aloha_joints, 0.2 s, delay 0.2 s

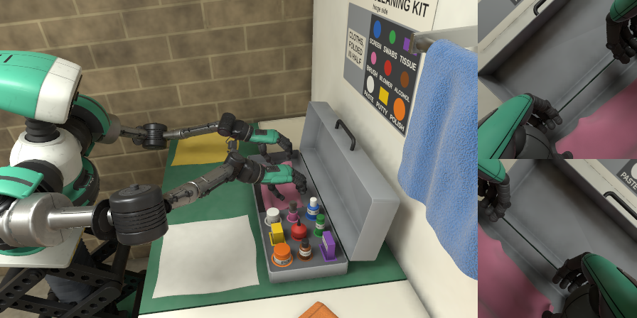R joints 111 18 -112 82 -143 48 -96, 702 12 58, 36 3 -93, 92 18 36, 42, tips 15 18 125, 21 75 125, 4 75 125, -13 76 121, -27 77 109. L joints 55 36 -35 94 26 -54 25, 706 194 58, 40 -2 -92, -90 17 -39, 42, tips 15 -18 125, 21 -75 125, 4 -76 126, -13 -75 122, -27 -78 109. Torso joints 165. Base. Camera 546 -767 707, 2 84 -55, 99 -8 -10
[0.957, 0.632, -0.614, 1.635, 0.456, -0.943, 0.437, 0.44, 0.015, -0.018, 0.125, 0.021, -0.075, 0.125, 0.004, -0.076, 0.126, -0.013, -0.075, 0.122, -0.027, -0.078, 0.109, 1.937, 0.319, -1.961, 1.434, -2.494, 0.842, -1.670, 0.44, 0.015, 0.018, 0.125, 0.021, 0.075, 0.125, 0.004, 0.075, 0.125, -0.013, 0.076, 0.121, -0.027, 0.077, 0.109, 0.165, 0.000, 0.000, 0.000]

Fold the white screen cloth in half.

[1.057, 0.636, -0.603, 1.642, 0.598, -1.140, 0.391, 0.44, 0.015, -0.018, 0.125, 0.021, -0.075, 0.125, 0.004, -0.076, 0.126, -0.013, -0.076, 0.122, -0.028, -0.077, 0.109, 2.016, 0.343, -1.928, 1.454, -2.250, 0.873, -1.834, 0.44, 0.015, 0.018, 0.125, 0.021, 0.075, 0.125, 0.004, 0.075, 0.125, -0.012, 0.076, 0.121, -0.027, 0.077, 0.109, 0.165, 0.000, 0.000, 0.000]
